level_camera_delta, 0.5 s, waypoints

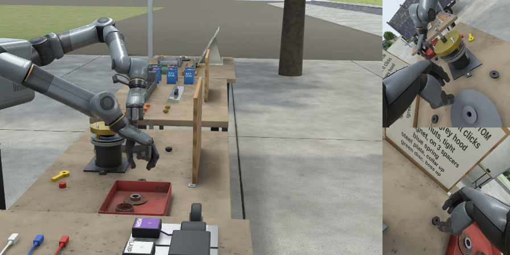R -149 522 1446, 1 100 0, 100 -1 0, 32, tips 17 22 124, 26 71 125, 6 71 125, -13 41 66. L -211 481 1760, 0 100 0, -5 0 100, 33, tips 17 -22 123, 26 -72 124, 6 -71 125, -13 -40 67. Base. Camera 591, 0 27 96, 100 -1 0

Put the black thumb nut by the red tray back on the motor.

R501554500500500501501t500500500i500501500m500500500r500500500 L500500500t500500500i500499500m500500500r500500500 B500500500
